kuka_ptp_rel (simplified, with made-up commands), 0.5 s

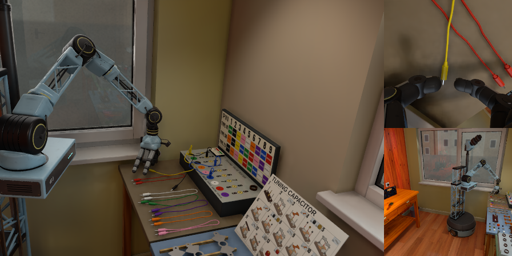R joints -83 58 -45 103 50 47 124, 479 486 795, 0 -10 -99, -36 -93 10, 20, tips 0 -23 158, 30 125 157, 0 20 160, -30 122 159. Torso joints 501. Base. Camera 609 -1118 1631, 4 93 -35, 100 -2 8

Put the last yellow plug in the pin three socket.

PTP_REL {A1 2.93, A2 2.69, A3 1.43, A4 -2.40, A5 1.58, A6 1.02, A7 1.93}
GRIP(16.4)
SET_thumb({thumb_x 0.0, thumb_y 1.9, thumb_z -0.6})
SET_index({index_x 0.0, index_y 0.0, index_z 0.4})
SET_middle({middle_x 0.0, middle_y -1.3, middle_z -0.1})
SET_ring({ring_x 0.0, ring_y -0.2, ring_z 0.1})
